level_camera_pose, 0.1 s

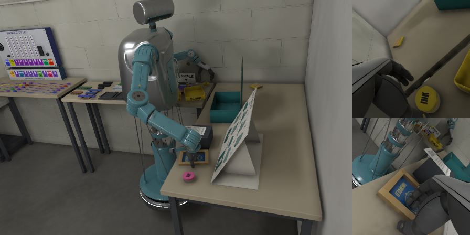R -17 795 1024, 0 100 1, 11 -1 99, 36, tips 15 21 124, 21 72 126, 4 72 126. L 137 754 1972, 0 100 0, -95 0 32, 71, tips 15 -4 124, 21 -90 126, 4 -90 126. Base. Camera 811, -6 47 88, 99 12 0
R496699506500600501511499599036t500500500i500500500m500500500 L534688743500600500405500532071t500500500i500500500m500500500 B500500500

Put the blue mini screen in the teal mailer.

R496699506500600500511500599026t500505500i500494500m500494500 Lt499500500
